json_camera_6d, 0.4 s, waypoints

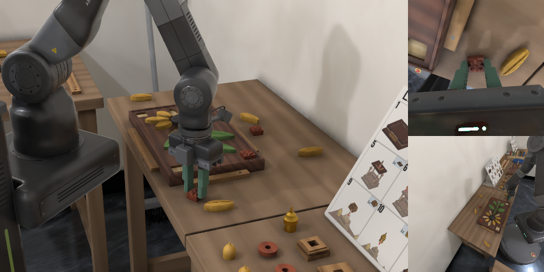R -18 112 1272, -1 90 44, 77 28 -57, 27. Camera 679, 0 -90 -44
{"arm": {"position": [-0.018, 0.112, 1.272], "rotation": [0.638, -0.333, 0.694, 0.770, 0.282, -0.572], "gripper": 0.027}}

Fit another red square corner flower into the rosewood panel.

{"arm": {"position": [-0.023, 0.065, 1.259], "rotation": [0.711, -0.304, 0.634, 0.703, 0.315, -0.638], "gripper": 0.021}}
